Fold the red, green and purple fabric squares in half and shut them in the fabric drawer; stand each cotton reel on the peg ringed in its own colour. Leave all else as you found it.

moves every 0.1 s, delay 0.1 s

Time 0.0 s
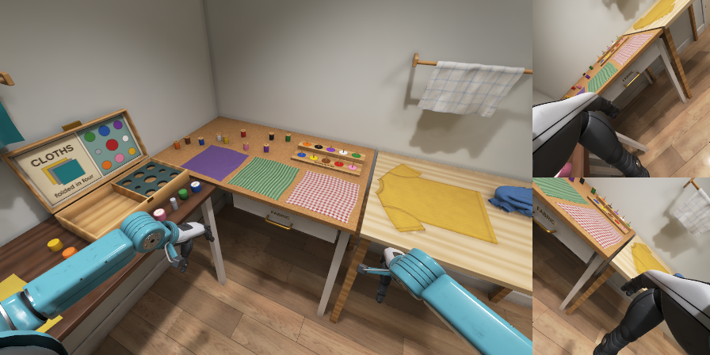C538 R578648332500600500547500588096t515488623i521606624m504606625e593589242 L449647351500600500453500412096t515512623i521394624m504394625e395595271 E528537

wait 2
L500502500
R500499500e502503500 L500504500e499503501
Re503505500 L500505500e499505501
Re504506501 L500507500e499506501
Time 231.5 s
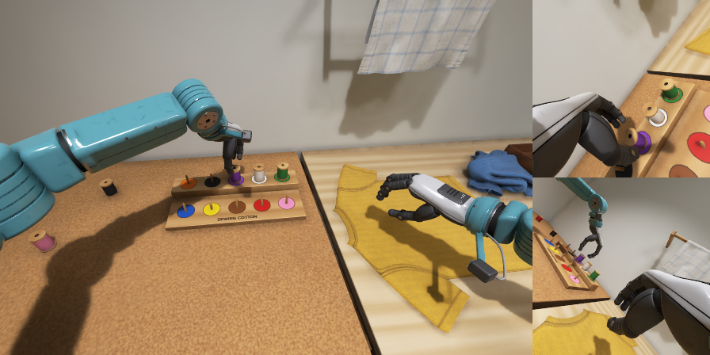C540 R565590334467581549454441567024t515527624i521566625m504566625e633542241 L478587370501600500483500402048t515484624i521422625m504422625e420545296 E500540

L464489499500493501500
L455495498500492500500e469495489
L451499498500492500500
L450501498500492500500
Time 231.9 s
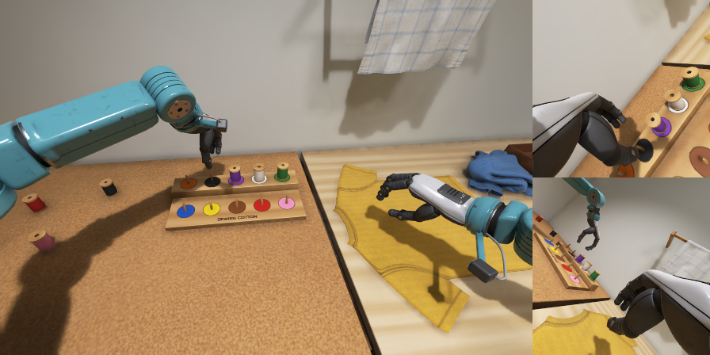C540 R565590334467581549454441567024t515527624i521566625m504566625e634542241 L460584369500600500493500400048t515484624i521422625m504422625e408543291 E500540

L450501498499492500500
L450501498499491500500
L450502498500491500500
L450504498500492500500e476499483
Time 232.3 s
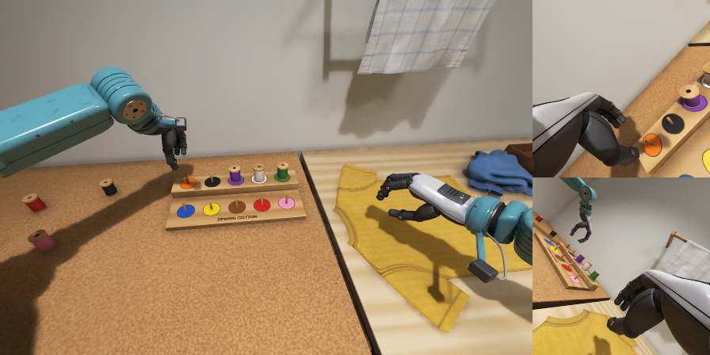C540 R565589334467581549454441567024t515527624i521566625m504566625e634542241 L439584368500600500506500400048t515484624i521422625m504422625e396544285 E500540

L450505498500492500500
L450506498500492500500
L450508498500492500500
L450507498500492500500
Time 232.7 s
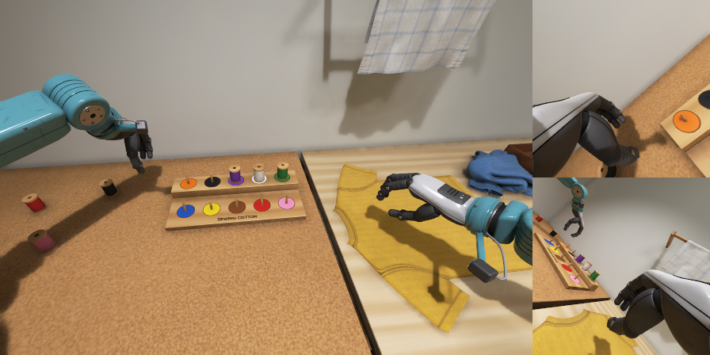C540 R565590334467581549454441567024t515527624i521566625m504566625e634542241 L417587367501600500518500402048t515484624i521422625m504422625e388545278 E500540

L450507498500492501500
L451509498500491501500e489500488
L455511498500491500500e491500490
L469515498
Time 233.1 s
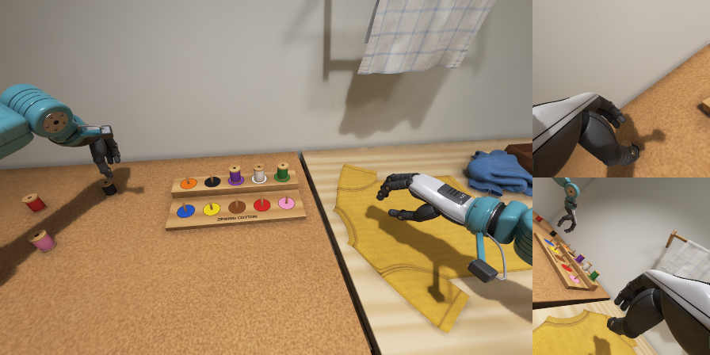C540 R565590334467581549454441567024t515527624i521566625m504566625e634542241 L396591366500600500530500405048t515484624i521422625m504422625e383545273 E500540

L483519499500498500500
L494520500
L498519500
L500520500
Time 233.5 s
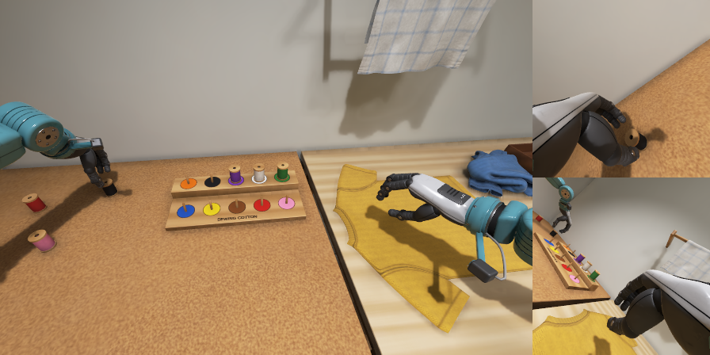C540 R565590334467581549454441567024t515527624i521566625m504566625e634542241 L392599366500600500532500405048t515484624i521422625m504422625e382548272 E500540

L500520500
L501516500
L501511500
L500506500
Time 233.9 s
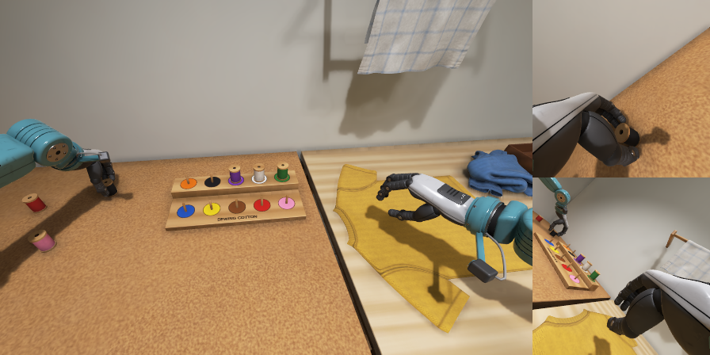C540 R565590334467581549454441567024t515527624i521566625m504566625e634542241 L392606366500600500532500405048t515484624i521422625m504422625e383551272 E500540

hold
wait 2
Lt500494500i500506500m500505500
Lt500488500i500511500m500511500
Lt500488500i500512500m500512500
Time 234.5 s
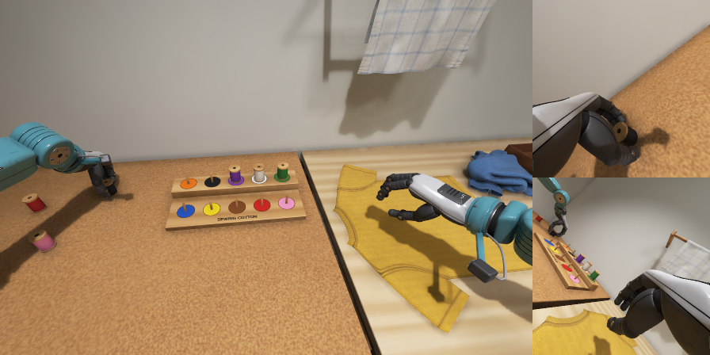C540 R565590334467581549454441567024t515527624i521566625m504566625e634542241 L392606366500600500532500405042t515482624i521425626m504424625e383551272 E500540

Lt500489500i500511500m500511500
Lt500498499i500503499m500501499
Lt500494498i500505498m500500499
Lt501488496i499507497m500501498
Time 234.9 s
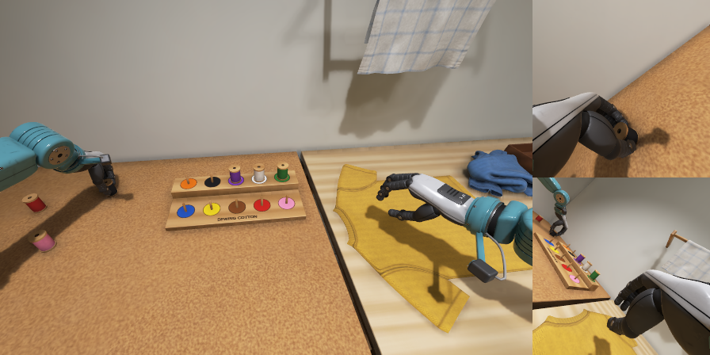C540 R565590334467581549454441567024t515527624i521566625m504566625e634542241 L392606366500600500532500405025t515474624i521433626m504434625e383551272 E500540

Lm500502499
Li499508498m500503499
Li500509498
Lt501490498
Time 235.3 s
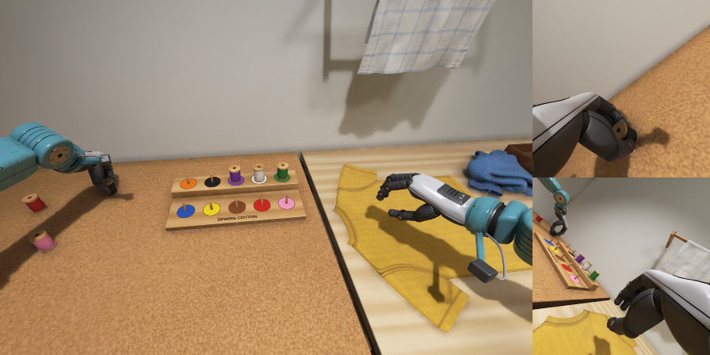C540 R565590334467581549454441567024t515527624i521566625m504566625e634542241 L392606366500600500532500405023t515472623i521433625m504434624e383551272 E500540

hold
hold
hold
L500495500
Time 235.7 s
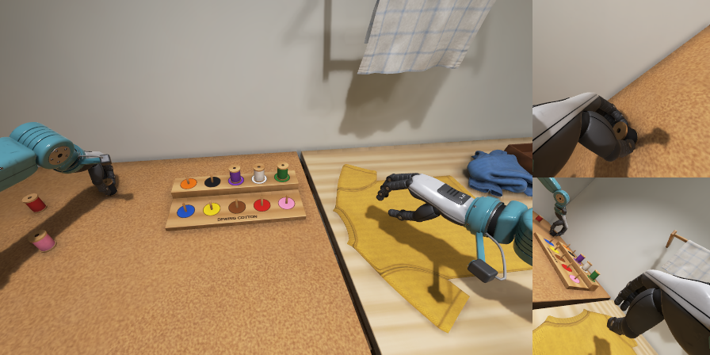C540 R565590334467581549454441567024t515527624i521566625m504566625e634542241 L392606366500600500532500405023t515472624i522434625m504434624e383551272 E500540

L500488500
L500480500
L501476500
L501474500
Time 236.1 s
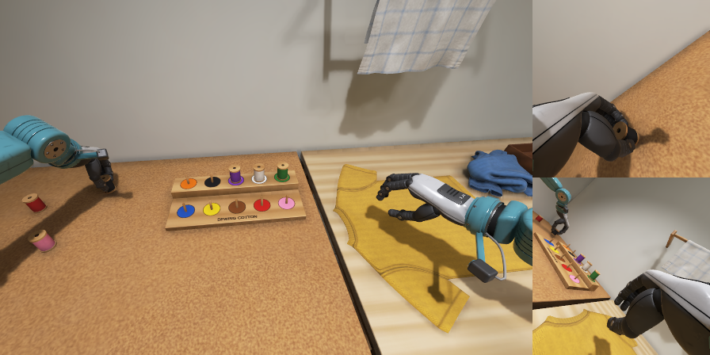C540 R565590334467581549454441567024t515527624i521566625m504566625e634542241 L392600366500600500532500405023t515472624i522434625m504434624e382549271 E500540

L504474501
L515476501500502500500e502488504
L528480501500505500500
L539485501500507500500
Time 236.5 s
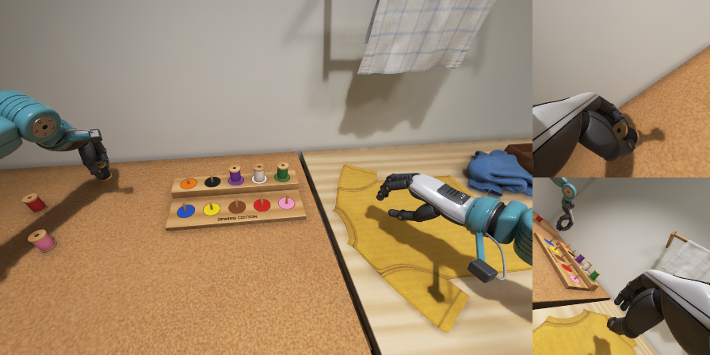C540 R565590334467581549454441567024t515527624i521566625m504566625e634542241 L396590366500600500530500405023t515472624i522434625m504434624e383545273 E500540

L545489501500507500500
L547492501499507500500
L547492501499508500500
L548492501500508500500e515495514
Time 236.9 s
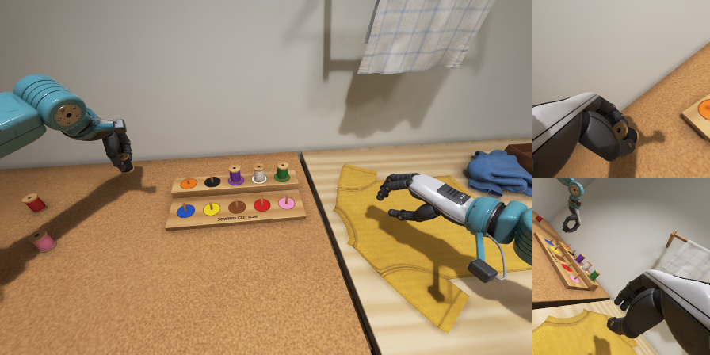C540 R565590334467581549454441567024t515527624i521566625m504566625e634542241 L415585367500600500520500402023t515472624i522434625m504434624e388544278 E500540

L548493501500508500500e516494514
L548496501500508500500
L548498501501508499500t502490498
L548498501501507499500
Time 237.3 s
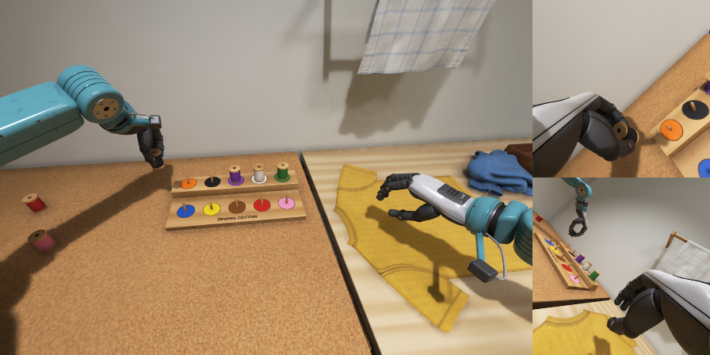C540 R565590334467581549454441567024t515527624i521566625m504566625e634542241 L436583367500600500508500400023t515472624i522434625m504434624e396543284 E500540

L548498501501507500500
L548498501501508500500e524497514
L545499501501508499500
L531505501500505499500
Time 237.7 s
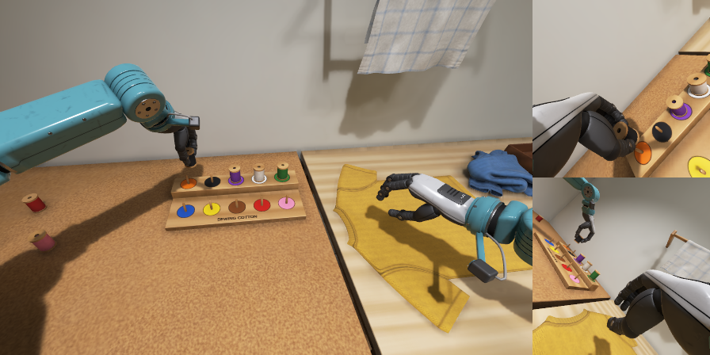C540 R565590334467581549454441567024t515527624i521566625m504566625e634542241 L457582368500600501496501400023t515472624i522434625m504435624e406542290 E500540

L516512500500503500500
L506513500
L502509500
L500505500
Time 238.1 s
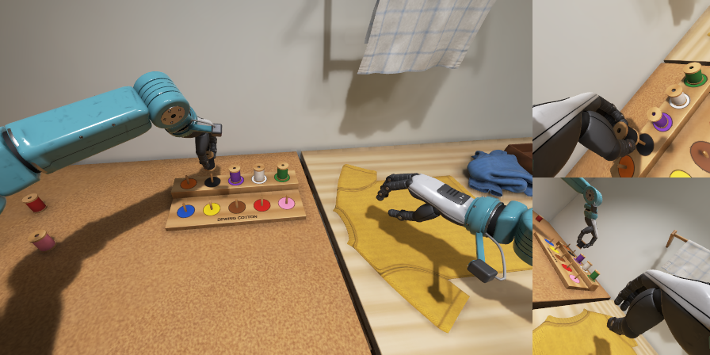C540 R565590334467581549454441567024t515527624i521566625m504566625e634542241 L463586368501600501492502400023t515472624i522434625m504435624e408545292 E500540

hold
hold
hold
L500502500
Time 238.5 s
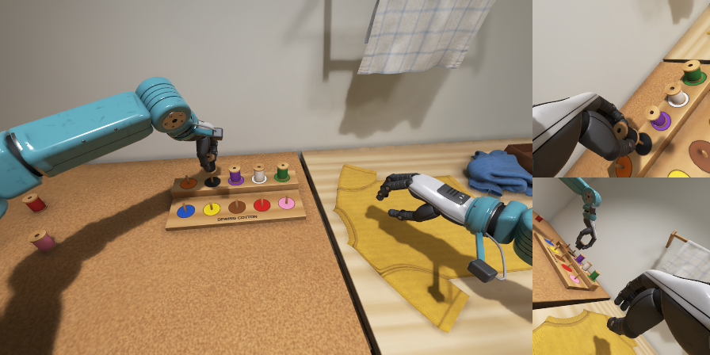C540 R565590334467581549454441567024t515527624i521566625m504566625e634542241 L463587368501600502492502400023t515472624i522434625m504435624e408545292 E500540

L499504500
L499507500
L499508500
L500510500
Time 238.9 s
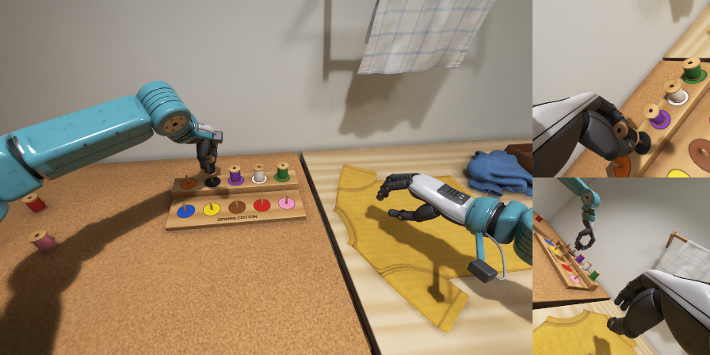C540 R565590334467581549454441567024t515527624i521566625m504566625e634542241 L463590368501600502493502400023t515472624i522434625m504435624e408546291 E500540

L500510500
L500510500
L500510500
L500510500
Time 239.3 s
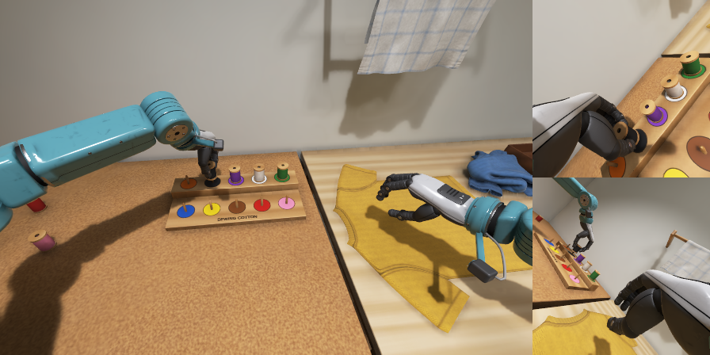C540 R565590334467581549454441567024t515527624i521566625m504566625e634542241 L463594368501600502493502400023t515472624i522434625m504435624e408549291 E500540

L500510500
L500508500
L500506500
hold
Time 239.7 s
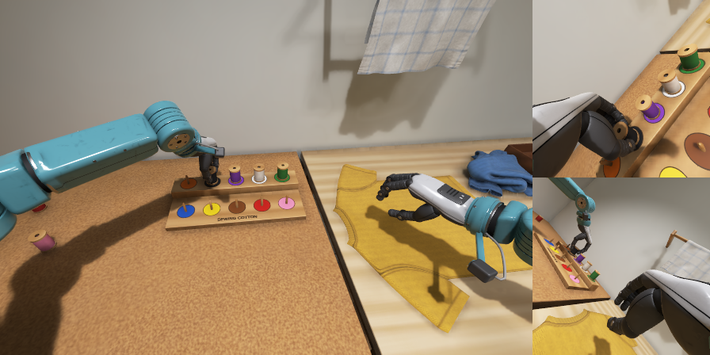C540 R565590334467581549454441567024t515527624i521566625m504566625e634542241 L463597368501600502492502400023t515472624i522434625m504435624e408550291 E500540

hold
hold
Lt501495499i499504499m500501500
Lt499500500i500501500m500501500
Lt500501500i500499500m500499500
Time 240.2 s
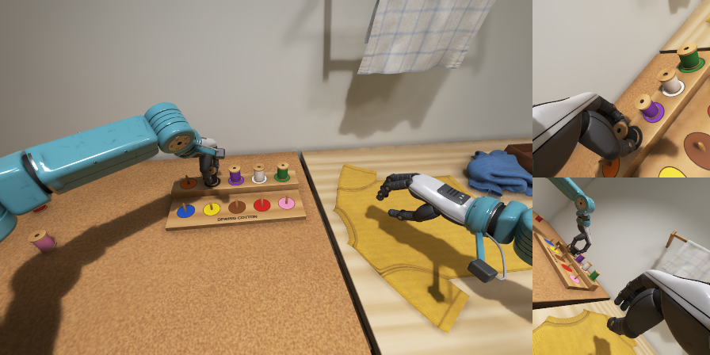C540 R565590334467581549454441567024t515527624i521566625m504566625e634542241 L463598368501600502492502400024t515473624i521433625m504434624e408550291 E500540

Lt500502500i500498500m500498500
Lt500502500i500498500m500497500
Lt500503500i500497500m500497500
Lt500509500i500492500m500491500
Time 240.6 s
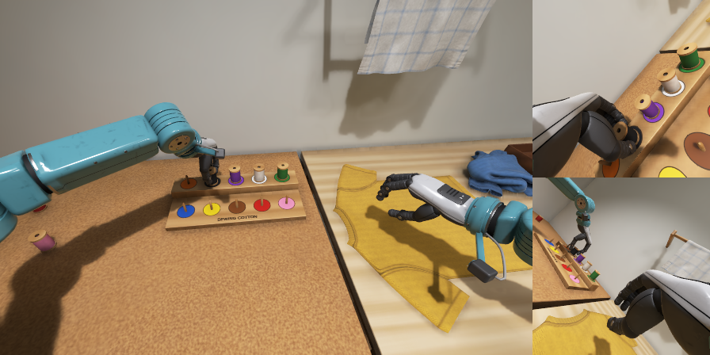C540 R565590334467581549454441567024t515527624i521566625m504566625e634542241 L463598368501600502492502400029t515475624i521431625m504432624e408550291 E500540

Lt500509500i500491500m500491501
hold
Lt500504500m500496501
hold
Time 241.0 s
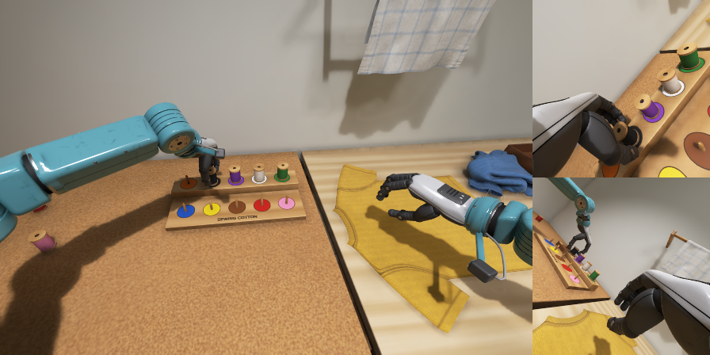C540 R565590334467581549454441567024t515527624i521566625m504566625e634542241 L463598368501600502492502400048t515484624i521422625m504422625e408550291 E500540

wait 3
L500495500
L500490500
L500484501499500500500e501488502
L500479501
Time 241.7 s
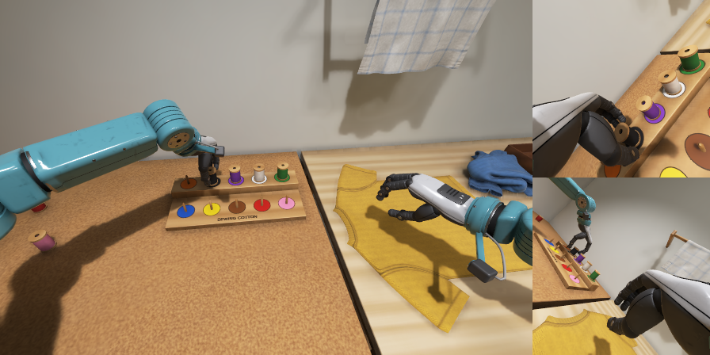C540 R565590334467581549454441567024t515527624i521566625m504566625e634542241 L463595368501600501493501400048t515485624i521422625m504422625e408548291 E500540

L499477499499500501500
L494479496
L480483490500498500500
L466489483500495500500
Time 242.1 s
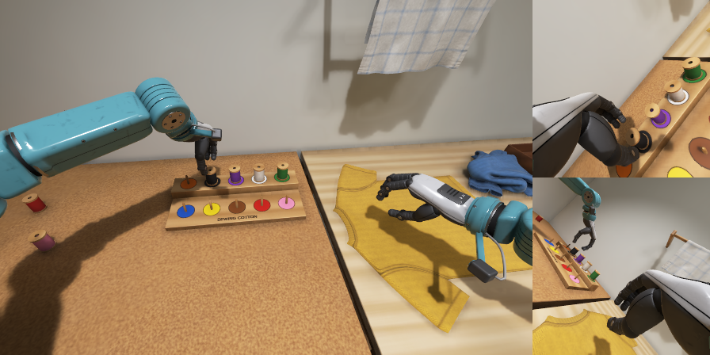C540 R565590334467581549454441567024t515527624i521566625m504566625e633542241 L461586367500600500493500400048t515485624i521422625m504422625e405544290 E500540

L457495478499494500500
L455499477499495500500
L455501477499495500500e464498472
L454501476500494500500e466498469
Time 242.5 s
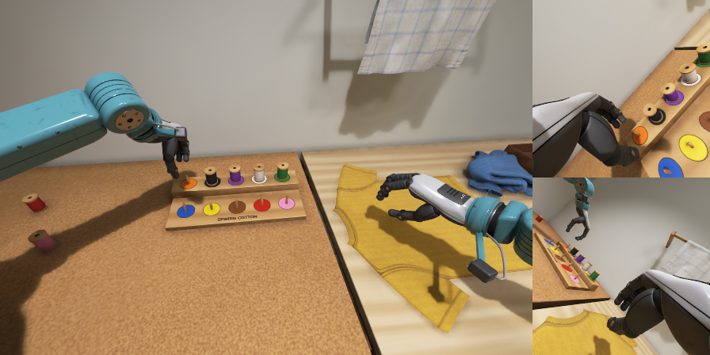C540 R565590334467581549454441567024t515527624i521566625m504566625e634542241 L443584357500600500501500400048t515485624i521422625m504422625e389543279 E500540

L454500476500494500500e468498467
L454500476499495500500
L454501477499495500500
L455501477499495500500
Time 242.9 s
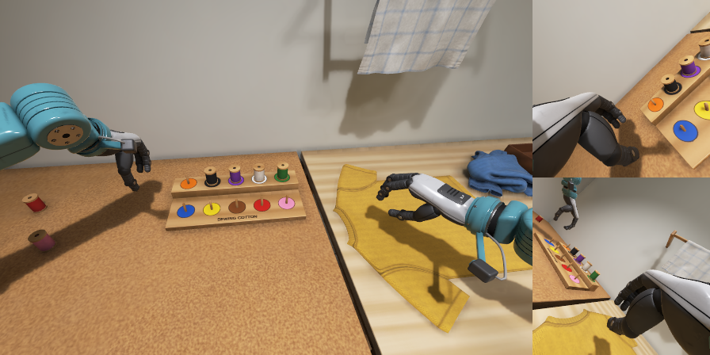C540 R565590334467581549454441567024t515527624i521566625m504566625e634542241 L423584347500600500509500400048t515485624i521422625m504422625e376543264 E500540

L455500477500495500500
L454500477500494500500
L454500476499494500500
L454501476499495500500
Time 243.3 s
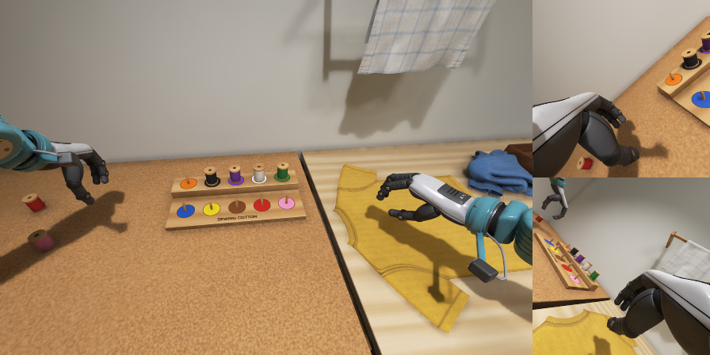C540 R565589334467581549454441567024t515527624i521566625m504566625e634542241 L403584337500600500517500402048t515485624i521422625m504422625e368542248 E500540

L455501476500495500500
L454500477500494501500
L454501476499494501500
L455502476499495500500
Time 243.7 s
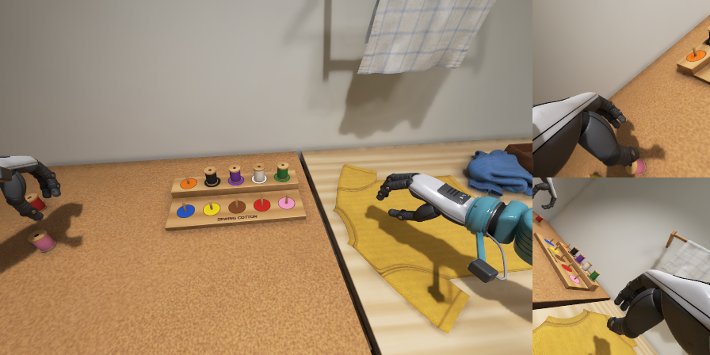C540 R565589334467581549454441567024t515527624i521566625m504566625e634542241 L384584327500600500525500403048t515485624i521422625m504422625e365540232 E500540

L455502475500495500500
L455503474500494500500
L455504474500494500500
L456503475500495500500e501499474
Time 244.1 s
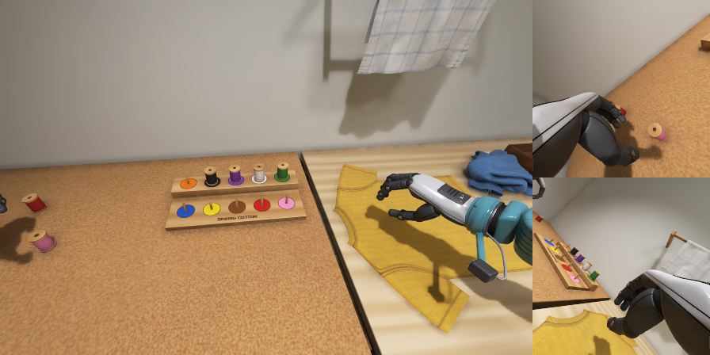C540 R565589334467581549454441567024t515527624i521566625m504566625e634542241 L364585316500600500533500406048t515485624i521422625m504422625e364538219 E500540

L456503474500495500500e502501477
L456503474500494500500
L455504474499494500500
L455504474500495500500
